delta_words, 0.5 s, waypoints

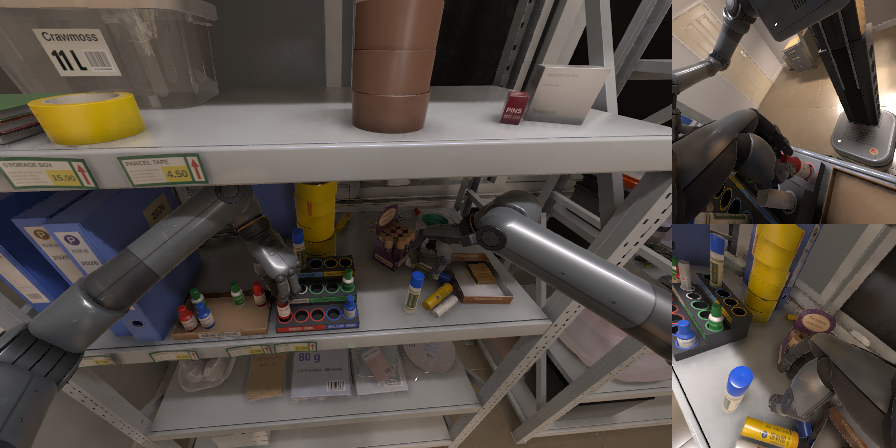R 212 430 437, -16 98 -9, -48 0 87, 35, tips 17 22 123, 26 73 125, 6 72 125, -13 40 66. L -117 431 350, 2 100 -1, -80 2 59, 8, tips 17 -33 123, 24 -58 124, 6 -57 125, -14 -42 56. Base. Camera 1534, 0 58 81, 100 0 0

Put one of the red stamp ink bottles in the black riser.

R right 1 away 1 tipaway 0t500501500i500500500m500499500r500501499 L right 2 tipaway 0 close 8t501485495i499508497m500507497r500500500 B499500500
